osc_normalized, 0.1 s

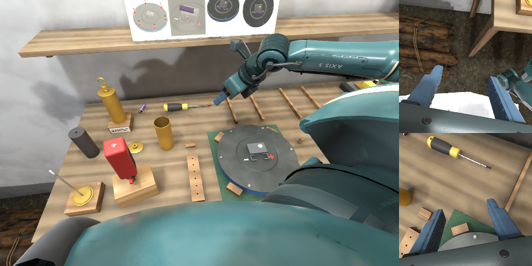R 426 -370 161, 52 11 -85, 20 -98 0, 60. L 285 448 203, 40 -29 -87, -58 -82 1, 64. Base. Head -35 50. Camera 93 -44 521, 53 -37 -76, -57 -82 0

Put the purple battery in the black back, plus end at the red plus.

[0.046, 0.042, -0.037, 0.015, -0.027, 0.042, -0.27, 0.000, 0.000, 0.000, 0.000, 0.000, 0.000, -0.16, 0.000, 0.000, 0.000, 0.000, 0.000]
